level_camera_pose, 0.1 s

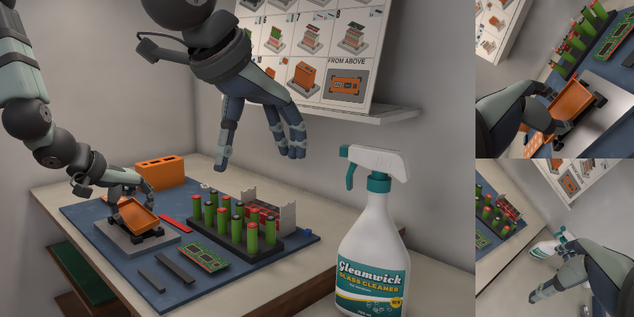R 19 132 461, 0 100 0, 81 0 58, 81, tips 13 -10 103, 18 89 104, 3 90 105, -11 90 102. L -212 322 740, 9 98 19, -78 19 -60, 47, tips 13 -9 104, 20 -68 105, 5 -68 105, -8 -36 47. Base. Camera 378, -1 28 96, 100 2 0
R505533365500600500581500558081t500500500i500500500m500500500r500500500 L447580435509598519422519440047t500500500i500500500m500500500r500500500 B500500500

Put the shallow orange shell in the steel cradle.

L447581434509598519422519440032t501478496i499510499m500512497
